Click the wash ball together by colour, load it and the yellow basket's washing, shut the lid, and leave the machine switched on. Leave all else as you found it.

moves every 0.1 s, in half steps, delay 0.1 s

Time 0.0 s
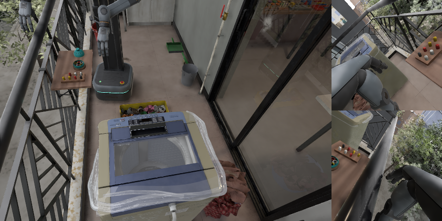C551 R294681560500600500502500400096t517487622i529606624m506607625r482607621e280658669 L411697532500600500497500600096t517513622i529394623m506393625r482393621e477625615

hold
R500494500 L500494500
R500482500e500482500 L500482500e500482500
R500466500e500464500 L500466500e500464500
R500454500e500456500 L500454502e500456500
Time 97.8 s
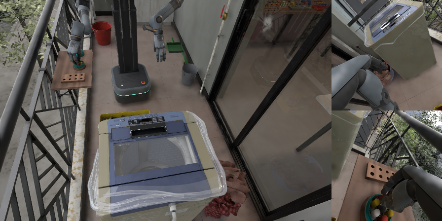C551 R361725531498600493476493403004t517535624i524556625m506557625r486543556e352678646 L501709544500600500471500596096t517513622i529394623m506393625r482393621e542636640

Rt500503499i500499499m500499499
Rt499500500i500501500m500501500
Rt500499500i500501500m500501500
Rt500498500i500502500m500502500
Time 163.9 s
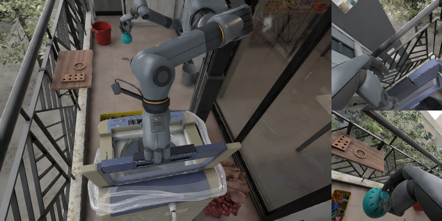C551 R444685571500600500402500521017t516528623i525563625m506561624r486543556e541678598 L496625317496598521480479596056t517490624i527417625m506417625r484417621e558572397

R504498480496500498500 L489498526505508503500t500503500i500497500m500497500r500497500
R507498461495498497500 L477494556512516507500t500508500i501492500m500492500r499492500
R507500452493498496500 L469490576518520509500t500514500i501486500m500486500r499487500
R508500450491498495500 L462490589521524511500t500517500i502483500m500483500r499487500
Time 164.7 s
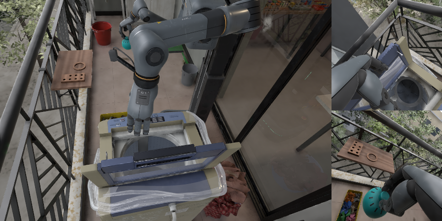C551 R447686553505599491402507519017t516528623i525563625m506561624r486543556e538680590 L482622349495589545513455589096t517511623i528400625m506395625r482398621e564568401

R507498449490498497500 L460512597524526510500
R508500450493498496500 L460522597526528511500r500499500
R508500450493498496500m500491496 L462534593525528513500
R508500447491500495500 L465542590523526512500
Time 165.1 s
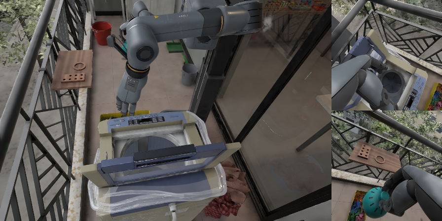C551 R448686543507599486402510517017t516528623i525563625m506561624r486543556e536681586 L475626368498580559531444577096t517511622i529397624m506395625r482395621e565569400

R509500448491500495500 L466550589524526510500
R508500450491498495500e490500481 L466554589524526510500
R507500452493498496500e484498496 L467556587524526510500
R508500450493498496500e479496505 L468554585523526512500
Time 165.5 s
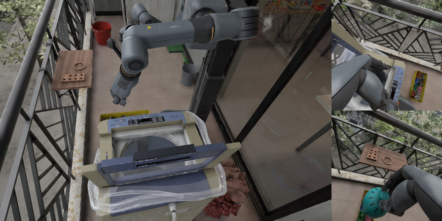C551 R450686530511597479402514516017t516528623i525563625m506561624r486543556e533681580 L467638390506567574552435555096t517511622i529397624m506395625r482395621e562574396

R508500450491498495500e481496497 L467554584523526512500
R508500450491498495500e481496497 L467552582524528510500
R508500450491498495500e479496500 L470552582524528510500
R507500449490498497500e480496494 L468552581523526512500
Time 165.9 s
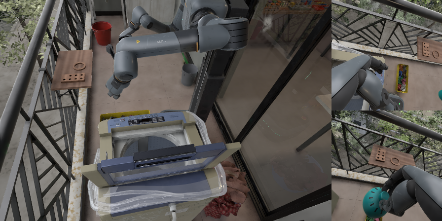C551 R452686519514595473403519513017t516528623i525563625m506561624r486543556e529680580 L460649409518554582567432530096t517511622i529397624m506395625r482395621e554581392

R508500450490498497500e480496494 L469552583523526512500
R507500452493498496500e477494497 L470552582524526510500
R508500455493498496500e479494493 L468552585524526510500
R505500460493498496500e482494495 L467552584523526512500
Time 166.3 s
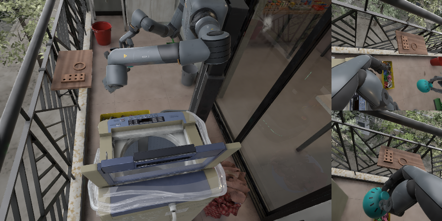C551 R454686508517593468403522511017t516528623i525563625m506561624r486543556e524679579 L454660427531541586576435503096t517511622i529397624m506395625r482395621e541593388

R504500475e488496498 L468554585523526512500
L468552585522526510500
L469552588522526510500
L468552590523526512500
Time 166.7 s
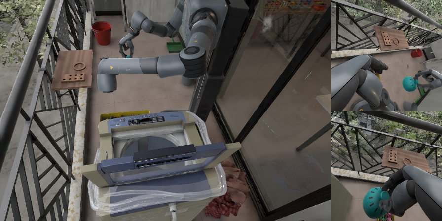C551 R454686504518593467403523510017t516528623i525563625m506561624r486543556e522679578 L447672446546529584579443476096t517511622i529397624m506395625r482395621e526609389

L468554590523526512500
L465556590521526511500e433600550
L466554590521524511500e437604564
L472554591522522510500
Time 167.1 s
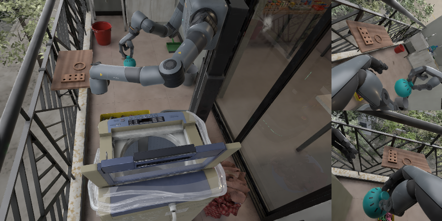C551 R454687504518593467403523510017t516528623i525563625m506561624r486543556e522679579 L440684465561520577576456452096t517511622i529397624m506395625r482395621e510631400

L496546593517518507500
L519538592511514506500
L533524570
L538512547
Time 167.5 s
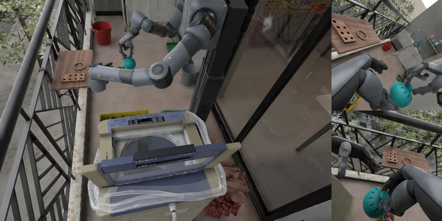C551 R454687505518592467403523510017t516528623i525563625m506561624r486543556e522679578 L442692484568515572571464440096t517511622i529397624m506395625r482395621e505642410

L525502522
L510500507
L500500500
hold
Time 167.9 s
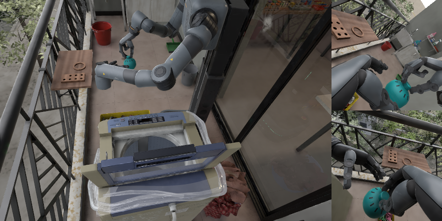C551 R454686504518593467403523510017t516528623i525563625m506561624r486543556e522679578 L445692487568516572572464440096t517511622i529397624m506395625r482395621e506642409

hold
L502498501502500501500
L504500502t500496501i500502500m500502499r500503500
L511508513t500494502i500501500m500499500r500504500e500498500
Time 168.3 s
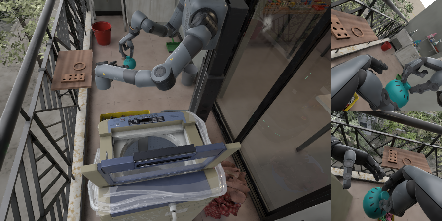C551 R454686505518592467403523510017t516528623i525563625m506561624r486543556e522679578 L445693487567515572572465440096t517511622i529397624m506395625r482395621e507642409

L518516526t500488503i500503501m500502500
L523516533t500499500i500498499m500501500
L530514534i500498499m500504500
L529510531t500505499
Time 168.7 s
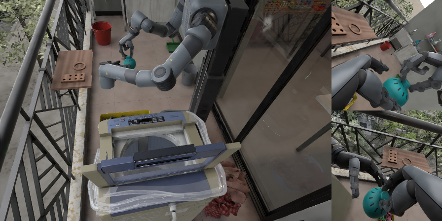C551 R454687505518592467403523510017t516528623i525563625m506561624r486543556e523679579 L450696493568515572572465440089t517505624i528402626m506397625r483399621e508643409

L528508528
L526506528
L524504524
L515502515
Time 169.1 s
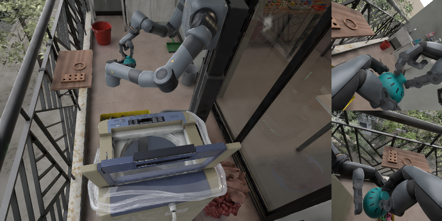C551 R454686505518592467403523510017t516528623i525563625m506561624r486543556e523679579 L456697499568515572572465440090t517508624i528404626m506399625r483399621e510644408

hold
L502500501i501492497
Li501491497
Lt500497500i501493498m500502500r500503500
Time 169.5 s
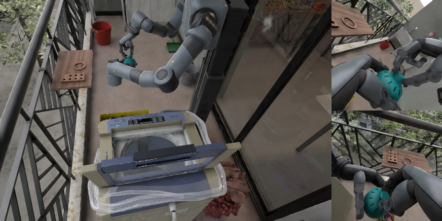C551 R454686505518592467403523510017t516528623i525563625m506561624r486543556e523679579 L457698500567515572572465440091t517507624i528401626m506399625r483399621e510644408

Lt500495500i500496499m500505500r500505500
Lr500505500
Lt500496500m500505500r500505500
Lt500496500m500505500r500505500
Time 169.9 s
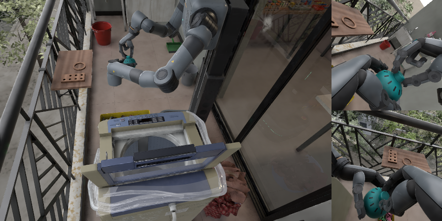C551 R454686505518592467403523510017t516528623i525563625m506561624r486543556e523679579 L457697500567515572572465440085t517502624i529397625m506404625r483404621e510644408

Lt500495500m500505500r500505500
Lm500505500r500505500
Lt500496500m500505500r500505500
Lt500501500m500505500r500505500
Lt500499500m500500499r500501500
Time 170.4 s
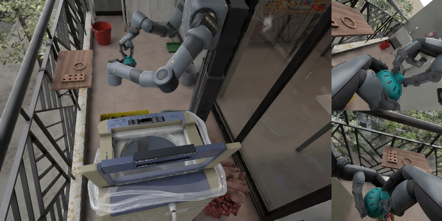C551 R454686505518592467403523510017t516528623i525563625m506561624r486543556e523679579 L457697500568515572572465440078t517498624i529397625m506410625r484411621e510644408

Lt500493501i500503501m500501500r500497500
Rt503519494 Lt500483500i499508502m500503500
Lt501476499i499512503m500506500
Lt501479499m500507499
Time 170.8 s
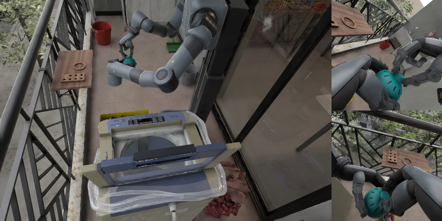C551 R454687505518593467403523510017t516529623i525563625m506562624r486543556e523679579 L457697500568515572572465440073t516496624i528402626m506409625r484410621e510644408

Lt502480499i500507501m500510499
Li500508501r500501500
hold
Li500505501
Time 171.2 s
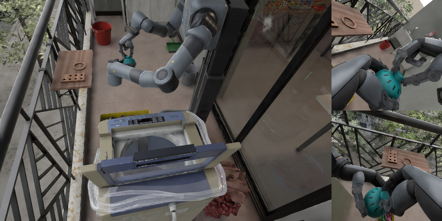C551 R454687505518593467403523510017t516529623i525563625m506562624r486543556e523679579 L457697500568515572572465440070t516494624i528406627m506409624r484410621e510644408

Lt502480499
Rt503518495m500492497
Rt502513497i500498499m500494497r500500501
Rt501496502i501515503m500506502r501493511
Rt500478502i502527502m500525503r501503544
Rt499462499i503535499m500540501r498535563
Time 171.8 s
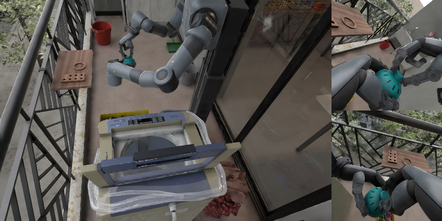C551 R454686505518592467403523510031t517524625i526576628m506569626r487535570e523679579 L457698500567515572572465440071t516494624i528405627m506409624r484410621e510644408

R500500500t500465498i502524498m500534500r495564553
Rt501478497i502517497r495563524
Rt501489497i501509497m500510498
Rr499516498
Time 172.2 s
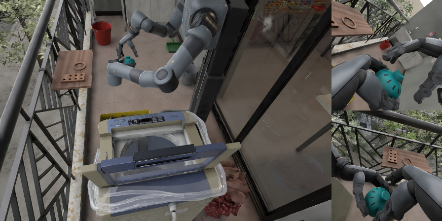C551 R454686504518592467403523510096t517490623i529603624m506603626r483601622e522679578 L457698500567515572572465440071t516494624i528405627m506409624r484410621e510644408

Rt500497499
Ri500501500r500503499
hold
hold
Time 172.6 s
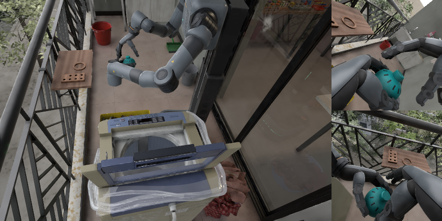C551 R454686504518592467403523510096t517487622i529607623m506607625r482607621e522679578 L457698500567515572572465440071t516494624i528405627m506409624r484410621e510644408

hold
L480494478
L460490456
L444488434498498499500e481486506
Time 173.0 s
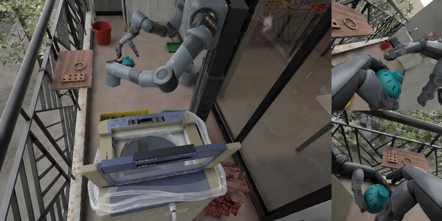C551 R454686505518592467403523510096t517487622i529606623m506607625r482607621e522679578 L452696495567515572572465440071t516494624i528405627m506409624r484410621e509644408

L443488420497496496500e483482502
L459492406496490491500e500480487
L483502396491482486500e520478470
L504506395489476483500
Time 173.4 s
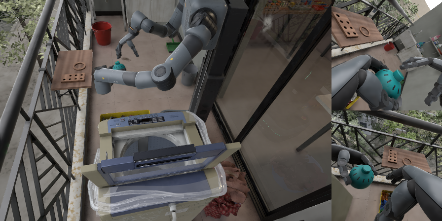C551 R454687505519592467403523510096t517487622i529606623m506607625r482607621e522679578 L444695478564514576573459446071t516494624i528405627m506409624r484410621e507641407

L519510397488474480500e556482455
L523512401487472477500e559484457
R502500505 L522512403486472479500e550472461
R504504527503502504500 L519512404486474479500e540462467
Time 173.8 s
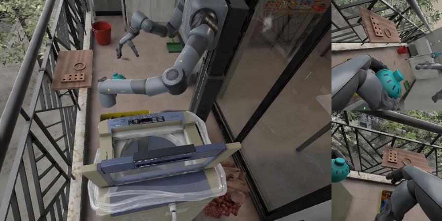C551 R454686505518592467403523510096t517487622i529606623m506607625r482607621e523679579 L447698453547513587575442469071t516494624i528405627m506409624r484410621e521634396

R508510549506502506500 L520512407487474477500
R513512566508502506500 L522510408487472477500
R514512571510502507500 L521510409486472479500
R515514574510502507500 L521510409486474479500
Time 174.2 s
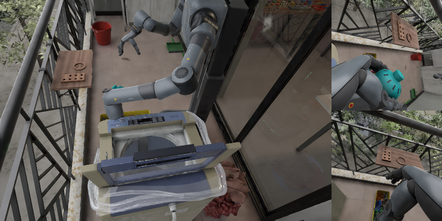C551 R456689518513595472402517513096t517487622i529606623m506607625r482607621e530679588 L451701433530516594568428490071t516494624i528405627m506409624r484410621e528627391

R513514573510502507500 L520510407488474480500
R512514572510504507500 L520510407488472480500
R513514573510502507500e546482554 L519510408486472479500t503481499
R513514573510502507500e548478555 L521512409487474477500
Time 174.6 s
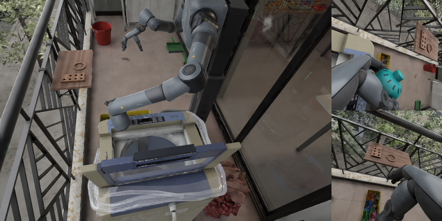C551 R459692534507597478402511516096t517487622i529606623m506607625r482607621e540677600 L455703412513522597556418511071t517494624i528405627m506409624r484410621e534621388

R513514573510502507500e551478550 L524514413487474477500
R513514573510502507500e555476545 L526518417486472479500
R513514573510504507500e556472543 L529522420486472479500
R513514573510504507500 L533526429486474479500
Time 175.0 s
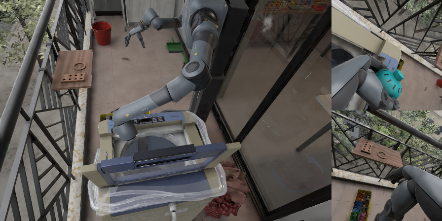C551 R462695548502599485402505517096t517487622i529606623m506607625r482607621e549673608 L459707396499529596540412527071t518494624i528404626m506409624r484410621e536618387

R513516573510502507500 L537530436486472479500
R513516573510502507500 L541538445487472477500
R513514573510502507500 L545544454487474477500
R513514573510504507500 L550550461487472477500
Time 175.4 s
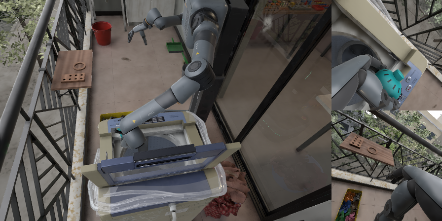C551 R465698567495600493402497519096t517487622i529606623m506607625r482607621e565663617 L468716381484541590515411543071t518494624i528404626m506409624r484410621e539617386

R513514573510504507500 L554554470486472479500e508492498
R513516573510502507500 L556560480488474480500e507498499
R514516571510502507500 L557562487488474480500e507504499
R513514566508502506500 L560566498489474478500e503508499
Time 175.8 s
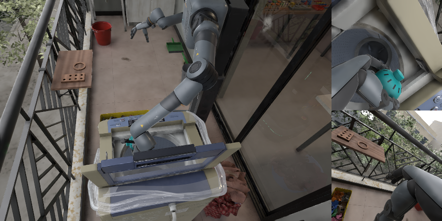C551 R467702583490599500403490521096t517487622i529606623m506607625r482607621e576655620 L480730375473552581491415552071t518494624i528404626m506409624r484410621e540617386

R510510553506502506500 L558566506490476481500t500481499i500506501
R505506530504502505500 L558566510490476481500
R502502510 L559566509490476481500
L557566508489478483500
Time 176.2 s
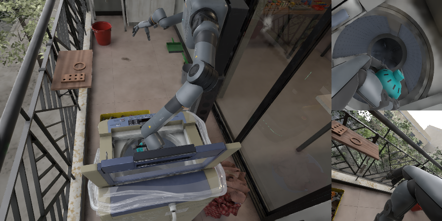C551 R469703590487599503403486521096t517487622i529606623m506607625r482607621e581652621 L491743376468561573471421554070t517494624i528405626m506409624r484410621e541619386

L558566510490478481500
L558566510490476481500
L555566511489478483500
L556566509489478483500
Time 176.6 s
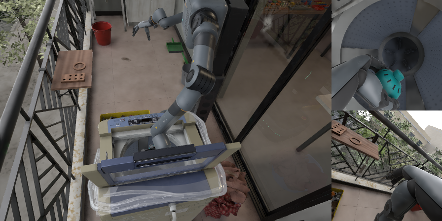C551 R469703590487599503403486521096t517487622i529606623m506607625r482607621e581652620 L504758378465571562452430553070t517494624i528405626m506409624r484410621e540624387

L554562509489478483500
L548554507491480484500e479536514
L537544506493484487500
L520524504
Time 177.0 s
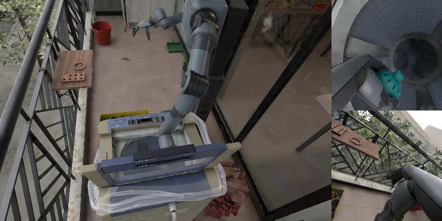C551 R469703590487599503403486521096t517487622i529606623m506607625r482607621e581652620 L515772380466579551436440548070t517494624i528405626m506409624r484410621e537633390

hold
R500500500
hold
hold
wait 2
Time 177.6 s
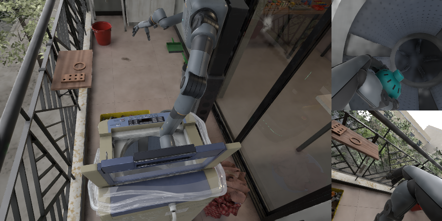C551 R469703590487599503403486521096t517487622i529606623m506607625r482607621e581652620 L517774380466580550434442548070t517494624i528405626m506409624r484410621e536635391

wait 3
R500504500 L500502500
R500510500e497506505 L500508500e497510501
R500518500e497514505 L500518500e498518499
R500524500e499526502 L500524500e500524500
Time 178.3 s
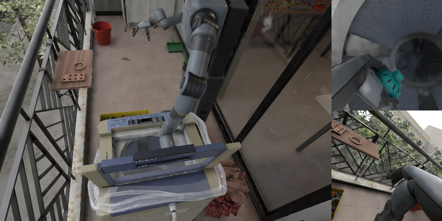C551 R469704590487599503403486521096t517487622i529606623m506607625r482607621e581652621 L517775380466580550434442548070t517494624i528405626m506409624r484410621e536636391

R500532500e500534500 L501530498e501530498
R500538500e500540500 L501538498e500538500
R502546501e501544498 L500546500e499546502
R500552500e502546496 L500552500e500552504
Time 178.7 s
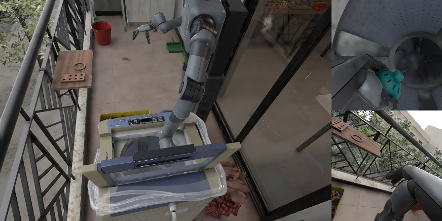C551 R469712590487599503403486521096t517487622i529606623m506607625r482607621e581662621 L517783380466580550434442548070t517494624i528405626m506409624r484410621e536646391

R500550500e499544497 L500548500e501550503
R500542500e500540500 L502540501i501505501m500511500e500540500
R501538503e500540500 L500538500e500538500
R501540503e500540500 L498538499e500540500
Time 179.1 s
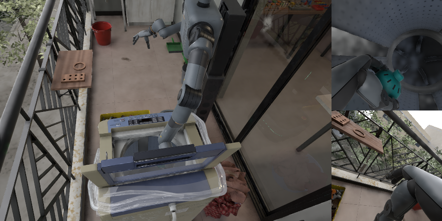C551 R469722590487599503403486521096t517487622i529606623m506607625r482607621e581669620 L517792380466580550434442548071t517494624i528405626m506409625r484410621e536654392

R500542500e500540500 L500540500e500540500
R500540500e497540501 L500538500e500538500
R500540500e500542500 L500540500e500540500
R500538500e500540500 L498538499e501538498
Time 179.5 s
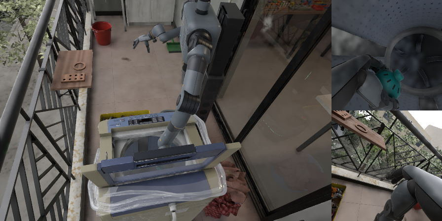C551 R469732590487599503403486521096t517487622i529606623m506607625r482607621e581680620 L517803380466580550434442548071t517494624i528404626m506408625r484410621e536665392

R500542500e500542500 L500540500e500540500
R500540500e499542502 L500538500e500538500
R500542500e500542500 L500542500e500542500
R500540500e500540500 L500540500e500540500
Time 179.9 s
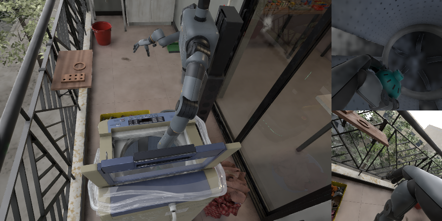C551 R469741590487599503403486521096t517487622i529606623m506607625r482607621e581689620 L517812380466580550434442548071t517494624i528404626m506408625r484410621e536675392

R500538500e500540500 L502538501e500538500
R500540500e500540500 L501538498e500538500
R500540500e500540500 L500538500e500540500
R500538500e500538500 L500536500e500538500
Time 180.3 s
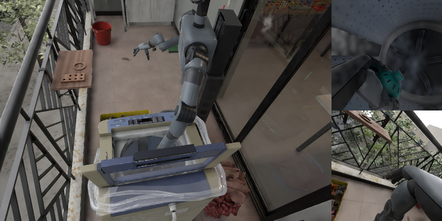C551 R469749590487599503403486521096t517487622i529606623m506607625r482607621e581696620 L517819380466580550434442548071t517494624i528404626m506408625r484410621e536681392

R501536503e500538500 L500536500e500536500
R501538503e500540500 L500538500e500538500
R500540500e499542502 L500540500e500540500
R500544500e498542499 L500542500e500542500
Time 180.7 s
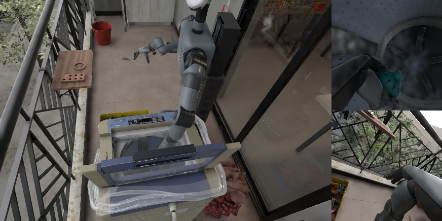C551 R469758590487599503403486521096t517487622i529606623m506607625r482607621e581707620 L517829380466580550434442548071t517494624i528404626m506408625r484410621e536692392

R500542500e500542500 L500540500e500540500
R500542500e500542500 L500540500t500482499i501506501e500540500
R500540500e499540502 L500538500i501506501e500538500
R500540500e500540500 L500538500i501505501e500540500
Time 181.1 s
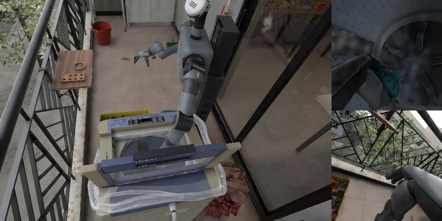C551 R469768590487599503403486521096t517487622i529606623m506607625r482607621e581716620 L517838380466580550434442548071t517494624i528404626m506408625r484410621e536701392

R500540500e500540500 L500538500i501505501e500538500
R500540500e500540500 L500538500i501505501e500540500
R500536500e499538502 L500536500i501506501e501536498
R502530501e500536504 L500530500i501506501e500530496
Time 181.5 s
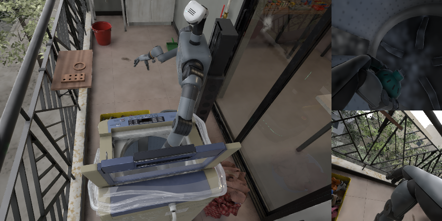C551 R469775590487599503403486521096t517487622i529606623m506607625r482607621e581723620 L517846380466580550434442548071t516493624i528404626m506408625r484410621e536708392

R502522501e500530504 L500522500t501482499i501505501e498522495
R500514500e499520502 L500514500i501505501e499514497
R500508500
hold
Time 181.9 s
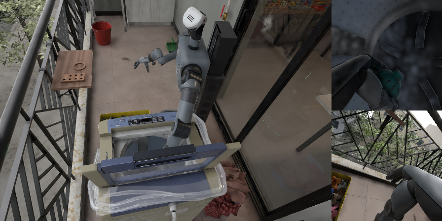C551 R469780590487599503403486521096t517487622i529606623m506607625r482607621e581729621 L516851380466580550434442548071t516493624i528404626m506408625r484410621e536713391

hold
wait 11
Lt502482499i501505501m499512499
hold
hold
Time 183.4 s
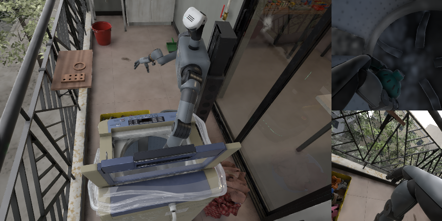C551 R469781590487599503403486521096t517487622i529606623m506607625r482607621e581729621 L517851380466580550434442548071t516493624i528404626m506408625r484410621e536713391

hold
hold
Li501506501m499511499
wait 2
Lt501483499i501505501m499511499
L500500500t501492500i500502501m500505500
Lt500501500i500499500m500500501
Lm500499500r500499500
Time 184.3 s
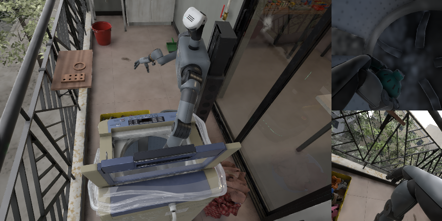C551 R469781590487599503403486521096t517487622i529606623m506607625r482607621e581729621 L517852380466580550434442548073t517495624i528402626m506408625r484410621e536713391

Lt500501500i500501500m500498500r500498500
Lt500501500i500499499m500497499r500497500
Lt500501500i500497499m500496500r500496500
Lt500510500i501493498m500493500r499491500
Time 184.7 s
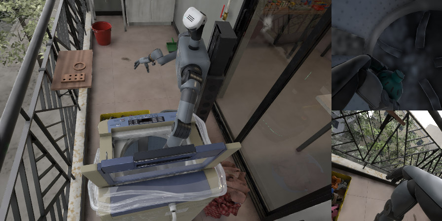C551 R469781590487599503403486521096t517487622i529606623m506607625r482607621e581729621 L517852380466580550434442548077t517498624i528405627m506405625r483407621e536713391

Li501490497m500494500
hold
Lr500498500
hold
